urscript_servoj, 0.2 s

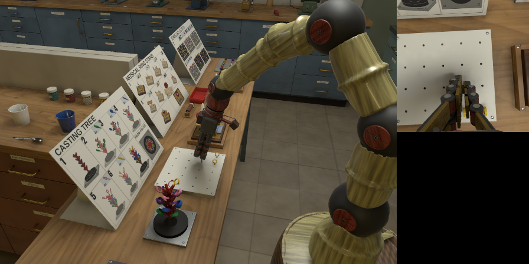R joints 38 0 34 99 14 36 -49, 483 -304 902, 24 0 -97, -1 -100 0, 3. Torso joints 111. Base. Camera 281 589 1594, 19 -81 -55, -97 -23 0
servoj([0.6677, -0.0014, 0.6009, 1.7291, 0.2530, 0.6361, -0.8496])
rq_move(250)
set_torso([0.111])
set_base([0.000, 0.000, 0.0000])

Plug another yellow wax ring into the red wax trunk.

servoj([0.6436, -0.0239, 0.5605, 1.7212, 0.2305, 0.7250, -0.8171])
rq_move(255)
set_base([0.000, 0.000, -0.0001])
